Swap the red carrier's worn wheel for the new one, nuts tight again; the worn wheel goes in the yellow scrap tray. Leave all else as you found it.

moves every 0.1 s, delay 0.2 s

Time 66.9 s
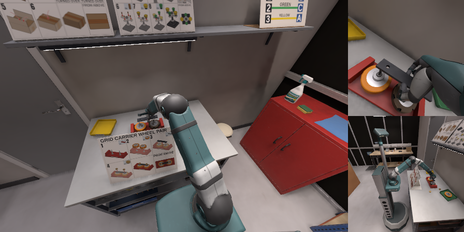C544 R449669416482598495475500597015t517525607i518567608m506545563e503566329

R555507512500509500500
R555508511500509500500
R555509511500509500500
R554510512500510500500
R554513512500509500500
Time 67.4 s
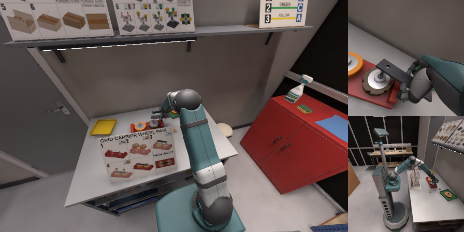C544 R476671422481598499492500600015t517525607i518567608m506545563e514563331

R550521510500508499500
R544531509500508500500
R533538507500506500500
R522541504500503500500
R512536502
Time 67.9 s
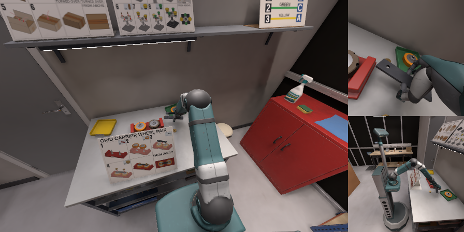C544 R502682428481598502509500600015t517525607i518567608m506545563e523568337

R506527501501501500500
R502518500
R501511499500500500500
R500505500
hold
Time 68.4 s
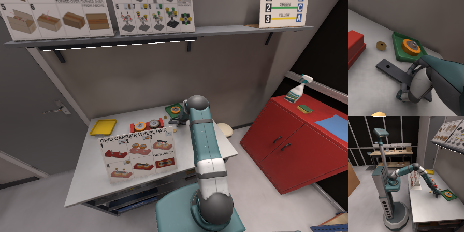C544 R509699429481598502512500599015t517525607i518567608m506545563e525579344

R500502500
hold
Rt501505498i501493497
Rt500502499i500497499
Rt500499500i500501500
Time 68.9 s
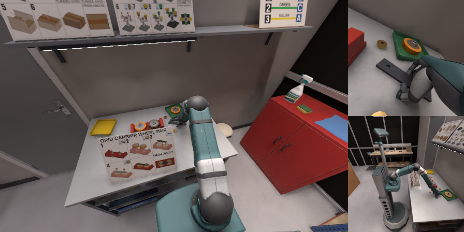C544 R509699429481598502512500599015t517526606i518567608m506545563e525579345

Rt499496500i500503500
Rt499495500i500504500
hold
Rt499497500
Rt499497501i499502501
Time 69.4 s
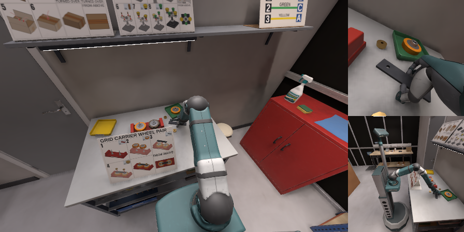C544 R509700430481598502512500599020t517522606i518570607m506545563e525580345

hold
Rt500498501i500502501
hold
Ri500502501
hold
R499500499t498493503i498509500m500499503
R499488499t498491503i498511500m500499506
R496475499500499499500t498492503i498510500
R484467497500495498500t500499499i500501499m500500506
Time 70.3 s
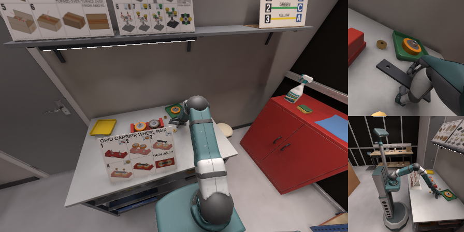C544 R509699429481598502512500599028t516517607i516576608m506544564e525579345

R471468494499491497500t501503498i500497500m500500506
R462474493499488496500
R457480493499486495500i500498500
R454483492499485495500m500500501
R453484491499486495500
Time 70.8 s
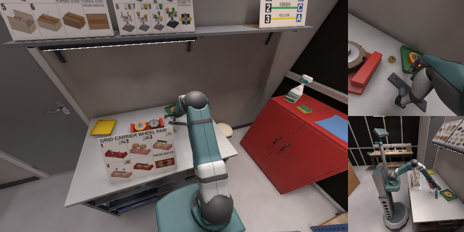C544 R498685427485599500500500600032t516515607i516579608m506543573e521570338

R453485491499486495500
R453485492499486495500
R454486491500486496500
R456488491500487496500
R464496493500489497500
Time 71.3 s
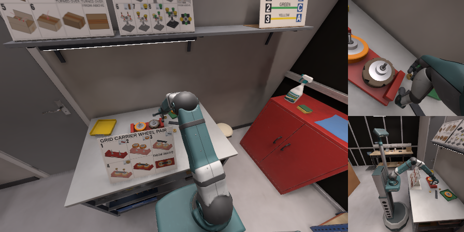C544 R472675422497600495470503595031t516515607i516578607m506543574e511567334

R473504495500492498500
R485505497500496499500
hold
hold
hold
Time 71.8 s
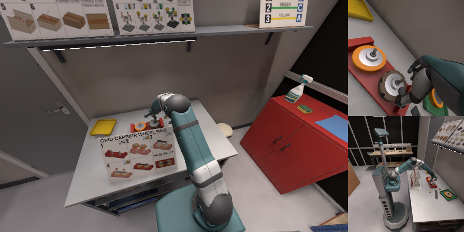C544 R458674419502600496456505590031t516515607i516578607m506543574e504570332

R500510500
R500519500
R500523500
R500522500
R500518500
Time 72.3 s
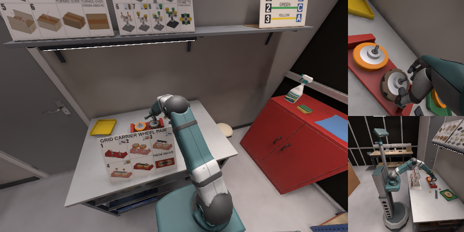C544 R458680419502600496457505590031t516515607i516578607m506543574e503572334

R500513500
hold
R501502500
hold
Ri500500501
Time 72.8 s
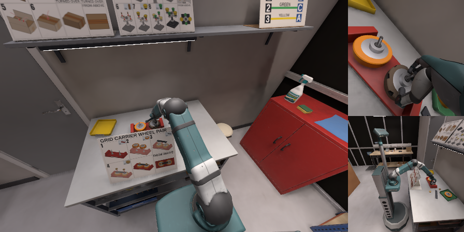C544 R458687419502600496457505590031t516515607i516578607m506543574e502576336

Rt500504499i500495501
Rt501505499
hold
Rt501504500i501495500
Rt500503500i500495500
Ri501495500
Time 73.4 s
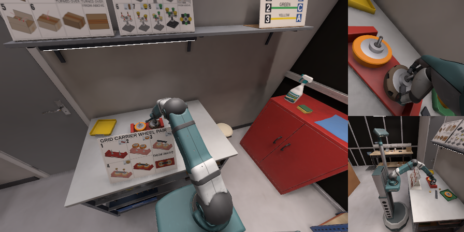C544 R458687420502600496457504590024t517520606i516575607m506543574e502576336

Rt500502500i500495500
Rt500497500
Rt500499500i500498500
Rt500505498i501494498m500500498
Rt501512497i502489496m500500497
Rt501513497i502488495m500500497
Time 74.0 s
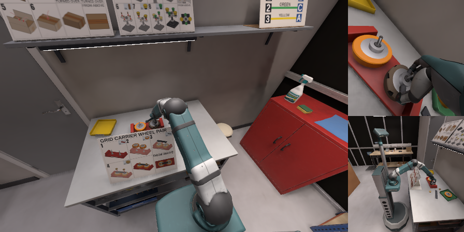C544 R458687420502600496457505590021t517521606i517569607m506543574e502576336

R500500499t501513496i502486494m500500497
R500496499m500500497
R500492500m500500497
R500484500i503485494m500500497
R500477500m500500497
